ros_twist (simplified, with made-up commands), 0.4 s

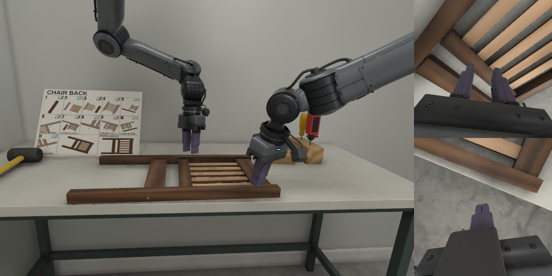R 114 -124 91, 13 24 -96, 88 -47 0, 0. L 265 151 91, -9 -4 -100, -35 -94 7, 34. Base. Camera -477 -239 349, 89 39 -25, 41 -91 4

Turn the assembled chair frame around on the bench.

right_twist: {linear: {x: 0.000, y: 0.000, z: 0.000}, angular: {x: 0.00, y: 0.00, z: 0.00}}
right_gripper: {position: 0.005}
left_twist: {linear: {x: -0.049, y: -0.055, z: -0.008}, angular: {x: 0.01, y: -0.17, z: -1.22}}
left_gripper: {position: 0.034}
cmd_vel: {linear: {x: 0.000, y: 0.000}, angular: {z: 0.000}}
